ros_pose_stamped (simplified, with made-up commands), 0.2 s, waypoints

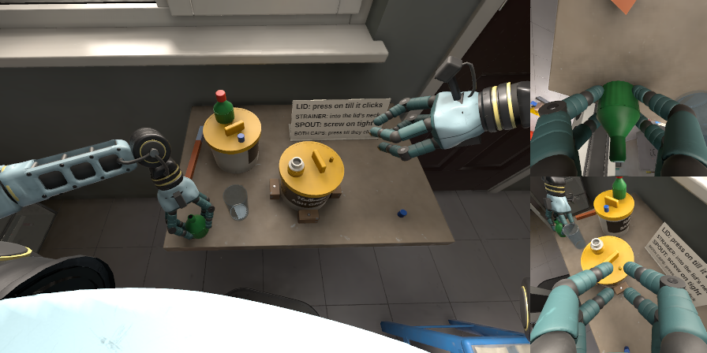R 448 -132 259, 19 69 -70, 96 -27 0, 11, tips 19 -14 131, 19 14 131, -19 14 131, -19 -14 131. L 281 223 24, -33 -33 -88, 71 -70 0, 31, tips 20 22 130, 19 -24 130, -19 -25 130, -19 24 130. Base. Camera 120 15 580, 51 11 -85, 21 -98 0
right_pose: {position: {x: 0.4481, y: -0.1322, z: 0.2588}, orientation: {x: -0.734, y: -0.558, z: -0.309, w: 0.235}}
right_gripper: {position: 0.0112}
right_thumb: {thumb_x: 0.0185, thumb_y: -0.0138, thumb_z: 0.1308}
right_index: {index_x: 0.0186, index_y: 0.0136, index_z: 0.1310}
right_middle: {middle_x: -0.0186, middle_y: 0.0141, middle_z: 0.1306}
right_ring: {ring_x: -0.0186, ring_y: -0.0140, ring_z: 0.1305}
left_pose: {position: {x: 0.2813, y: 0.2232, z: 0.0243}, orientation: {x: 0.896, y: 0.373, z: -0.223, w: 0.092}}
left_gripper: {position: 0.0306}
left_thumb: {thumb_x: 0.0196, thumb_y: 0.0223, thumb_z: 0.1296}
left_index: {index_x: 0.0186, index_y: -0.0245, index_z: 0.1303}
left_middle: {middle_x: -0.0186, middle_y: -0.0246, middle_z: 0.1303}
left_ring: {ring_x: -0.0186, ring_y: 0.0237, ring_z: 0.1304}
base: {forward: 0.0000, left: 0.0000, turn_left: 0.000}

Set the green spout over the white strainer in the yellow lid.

right_pose: {position: {x: 0.4498, y: -0.1221, z: 0.2440}, orientation: {x: -0.732, y: -0.528, z: -0.351, w: 0.249}}
right_gripper: {position: 0.0128}
right_thumb: {thumb_x: 0.0185, thumb_y: -0.0143, thumb_z: 0.1303}
right_index: {index_x: 0.0186, index_y: 0.0143, index_z: 0.1306}
right_middle: {middle_x: -0.0186, middle_y: 0.0150, middle_z: 0.1309}
right_ring: {ring_x: -0.0186, ring_y: -0.0149, ring_z: 0.1306}
left_pose: {position: {x: 0.2814, y: 0.2223, z: 0.0378}, orientation: {x: 0.896, y: 0.373, z: -0.223, w: 0.092}}
left_gripper: {position: 0.0155}
left_thumb: {thumb_x: 0.0185, thumb_y: 0.0013, thumb_z: 0.1215}
left_index: {index_x: 0.0186, index_y: 0.0116, index_z: 0.1127}
left_middle: {middle_x: -0.0186, middle_y: 0.0110, middle_z: 0.1125}
left_ring: {ring_x: -0.0186, ring_y: -0.0113, ring_z: 0.1127}
base: {forward: 0.0001, left: -0.0002, turn_left: 0.000}
